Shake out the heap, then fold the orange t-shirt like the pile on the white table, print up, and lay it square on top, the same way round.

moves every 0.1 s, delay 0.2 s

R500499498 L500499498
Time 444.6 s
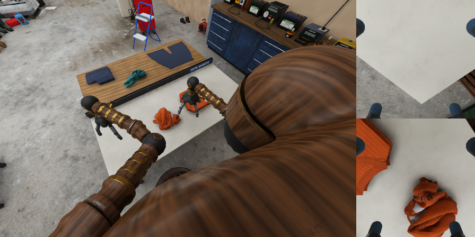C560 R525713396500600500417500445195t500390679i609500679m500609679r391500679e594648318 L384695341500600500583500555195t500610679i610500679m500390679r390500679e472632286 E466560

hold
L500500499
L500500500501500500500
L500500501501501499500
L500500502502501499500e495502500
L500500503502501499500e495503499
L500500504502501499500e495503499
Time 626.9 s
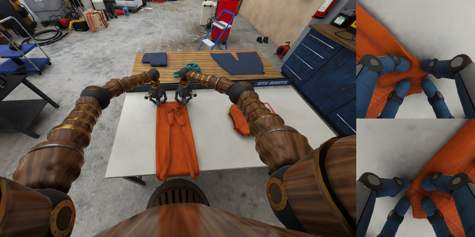C555 R512694428500600499400500492030t500476679i525500679m500525679r475500679e575597349 L458694425500600500400500492029t500524679i526500679m500475679r475500679e409592338 E495555

Rt500505500i496500501m500494500r506500500 Lt500494499i495500500m500507499r506500499
Rt500505500i495500500m500493499r507500499 Lt500494499i495500500m500507499r507500499
Rt500506500i494500500m500493499r507500499 Lt500494500i494500500m500507499r506500499
R501502499t500506500i500500499m500492499r507500499 Li494500500m500507499r506500500
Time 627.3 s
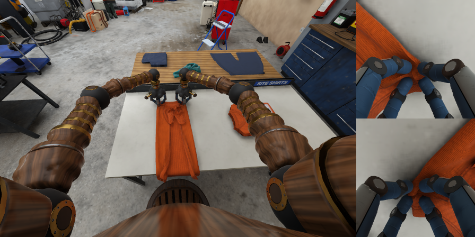C555 R512694428500600499400500492019t500482679i520500679m500520680r480500680e575596349 L458694425500600500400500492015t500516679i521500679m500481680r482500679e409592338 E495555

Rt500506499i501500500m500492499r507500499 Lt500495500i494500500m500508499r506500500
Rt500507499m500492499r508499499 Lt500493499i493500499m500508498r507500499
Rt500507498m500497498r509499498 Lt500492499i498500499m500507498r509501499
Rt500508495i492500496m500488493r513499493 L499502499t500491495i489500494m500513493r512501493
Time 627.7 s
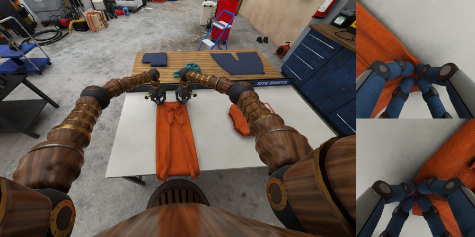C555 R511694428500600500400500492010t500486680i518500678m500516681r484501681e575597349 L458694426500600500400500492009t500513680i517500680m500484681r485499681e409592338 E495555

Rt500520487i475500485m500470481r530499480 Lt500479486i471500482m500531480r530502480
Rt500530479i463500473m499457468r543498466 Lt500469477i457501469m500545466r544502465
Rt500533476i462500470m499454463r547498461 Lt500466475i455500464m501548461r547502461
hold
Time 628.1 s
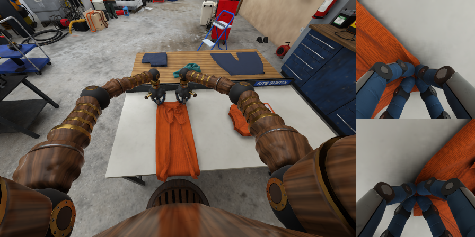C555 R511694428500600500400500492004t500489680i514499677m501512679r487502681e575597349 L458694426500600500400500492002t500509680i513500679m499487680r488498680e409592338 E495555

Rm499456464
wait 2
R501497499502500500500e499496502 L499497500502500500500
R501493500504500500500e505495501 L499493501504500501500
R501490502504500501500 L499490501505500501500
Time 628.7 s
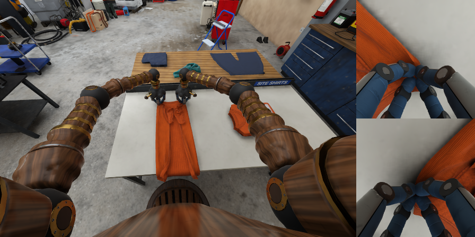C555 R511694428500600500400500492003t500489679i513498676m501511679r487501681e576596349 L458694426500600500400500492002t500509680i513500679m498488680r488498680e408592337 E495555

R501489501504500501500 L499488501505500500500
R501488502505500500500 L499488501504500500500
R500489502505500500500i465503472r543496463 L499489501504500500500
R500489502505500501500 L499489502505500500500
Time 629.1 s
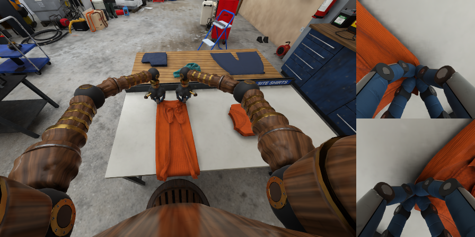C555 R512690429499600507400500492000t500490679i512497675m500510679r490504679e581593348 L458690427499600507400500492001t500509680i513500679m498488680r489498680e403589336 E495555

R500489502504500501500 L499489502505500501500
R500489502504500500500 L500490501504500501500
R501490502504500500500 L499490501504500500500
R501494500503500501500
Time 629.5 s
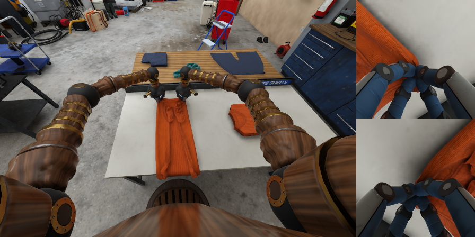C555 R512685431499599514400500492000t500490679i512497675m501510679r489504679e585591348 L457685428498599514400500492001t500509680i513500679m498489680r489498680e399587336 E495555

R500497499 L500497499501500500500
hold
hold
hold
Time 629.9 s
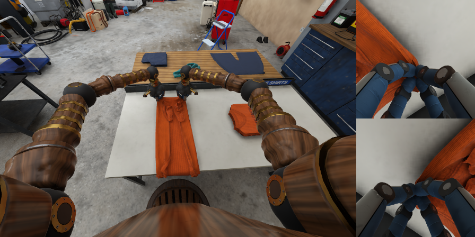C555 R512683432498598517400499492000t500490679i512497675m501510679r489504679e587591348 L457683429498599517400500492001t500509680i512500679m498489680r489498680e398586335 E495555

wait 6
L500499499
hold
hold
hold
hold
hold
R500497498 L500497498501500500500
R501488496503500500500e503493501 L501488496503500500500e496494500
R502479494505500500500 L501479494505500500500e490486499
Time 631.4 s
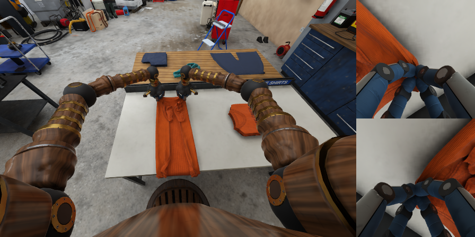C555 R512683432498599517400499492000t500490679i512497675m501510679r489504679e587591348 L457683429498599517400500492001t500509680i512501679m498489680r489498680e397586335 E495555

R503475491506500500500 L501475492506500500500
R503476490506500500500 L502476490505500501500
R502478489505500501500 L502479489505500501500
R502481489505500501500 L502481488506500500500
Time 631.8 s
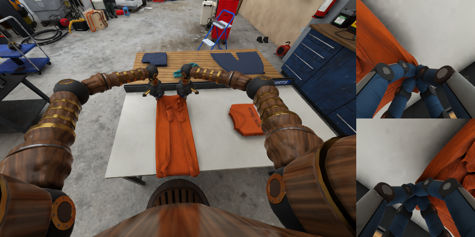C555 R513675429498597524400500491000t500490679i512497675m501510679r489504679e595586346 L458675427498597525400500492001t500510680i512501679m498489680r489498680e390579333 E495555

R502484487505501501500m499458465 L501483487506500500500
R501486485505500501500e513493496 L502485486505500500500
R501487484507500500500 L502487484506500500500
R502488482508500500500 L502489482508500501500
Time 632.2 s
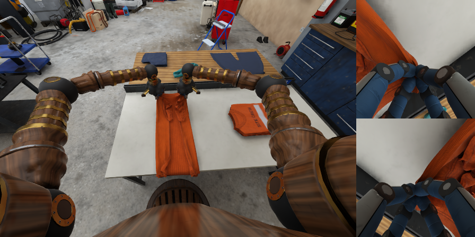C555 R513668425497595531400500492000t500490679i512497675m501510679r489504679e601584345 L458668423497595532400500492001t500510680i512501679m498489680r489498680e385576331 E495555

R502490478508500501500 L501491478508500501500e486495492
R502491476508500501500 L502491476508500501500e488495493
R502492475508500501500 L503491475508500501500e489498493
R502492474508500500500 L502492473508500500500r545501462
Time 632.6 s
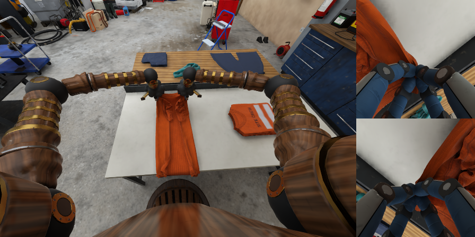C555 R514662417496590544400500492000t500490679i512497675m501510679r489504679e611582340 L459662414496590544400500492001t500510680i512501679m498489680r489499680e377573327 E495555

R503494472507500500500 L502494472508500500500
R502495471507500501500 L502495471508500501500
R502496472508500501500e510506492 L503497472508500501500
R502498472508500500500e509506493 L502498473507500501500
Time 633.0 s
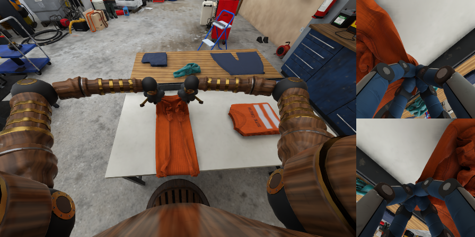C555 R515659406495584554400500492000t500490679i512497675m501510679r489504679e617584336 L460659403496584555400500492001t500510680i512501679m498489680r489499680e371574322 E495555

R502500473507500500500e507509493 L502500473507500501500
R502501474507500501500e506510493 L502502473507500501500
R502502474507500501500 L503502474506500501500e498509497
R502503474506500500500 L503503474506500501500e500509498
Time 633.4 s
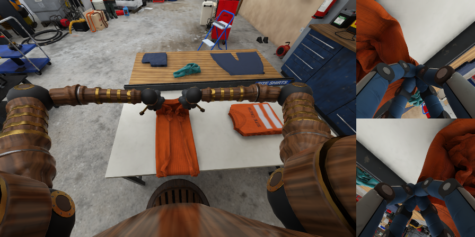C555 R516659395495577563400500492000t500490679i512497675m501509679r489504679e621587333 L461659392495577564400500492001t500510680i512501679m498489680r489499680e367578320 E495555

R503505474506501500500 L502505474507499501500e500512498
R502507473506500500500 L502507474507499500500
R502508473506500500500 L503508473506500500500
R502508473507500501500 L502508473506500501500
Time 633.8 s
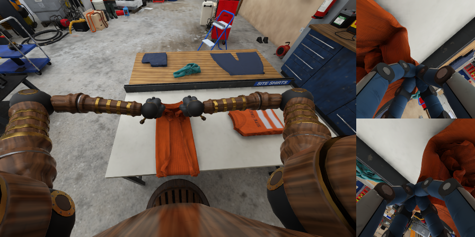C555 R517660384494570571400500492000t500490679i512497675m501509678r490504679e623593330 L462660381494570571400500492001t500510680i512501679m498489680r489499680e367583318 E495555

R502510473507500501500 L502510473507500501500
R502511473506500500500 L503511473507500501500
R502513472506501500500 L503513472506500501500e508517501
R502512475506501500500 L502513475506500501500e508517500
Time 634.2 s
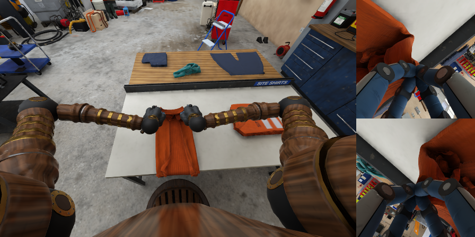C555 R518663374493564577400500491000t500490679i512497675m501509678r490504679e624599327 L463663371494564577400500492001t500510680i512501679m498489680r489499680e367589317 E495555

R501508484504500500500 L501508484e505512499
hold
hold
hold
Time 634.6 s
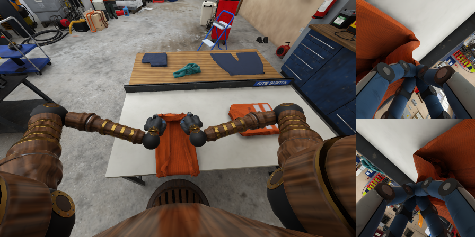C555 R518668365493557582400500492000t500490679i511497675m501509678r490504679e623606325 L463668362493557582400500492001t500510680i512502679m498489680r490499680e370596317 E495555

R500499499
hold
hold
hold
hold
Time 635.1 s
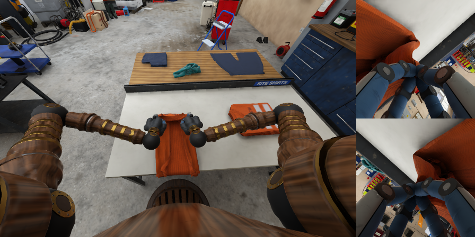C555 R518668365493557582400500492000t500490679i511497675m501509678r490504679e623606325 L463668362493558581400500492001t500510680i512502679m498489680r490499680e370596317 E495555

hold
B497500500
B488500500
B475500500
B463500499
B453500499
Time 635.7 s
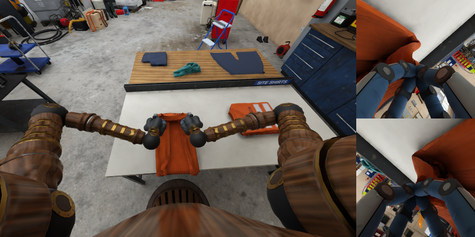C555 R518669363494558581400500492000t500490679i511497675m501509678r490504679e623606322 L463669361493558581400500492001t500510680i512502679m498489680r490499680e370596314 E495555

B445500500
B440500500
B438500499
B437500499
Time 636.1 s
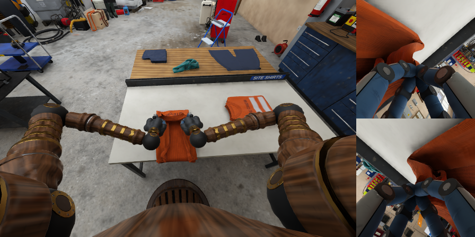C555 R518668364493557582400500492000t500490679i511497675m501509678r490504679e623606324 L463668361493558581400500492001t500510680i512502679m498489680r490499680e370596317 E495555

B439500500
B443500500
B450500499
B458500499
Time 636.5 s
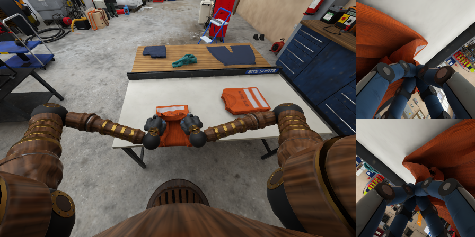C555 R518668365493557582400500492000t500490679i511497675m501509678r490504679e623606325 L463668362493558582400500492001t500510680i512502679m498489680r490499680e370596317 E495555

B468500500
B480500500
hold
hold
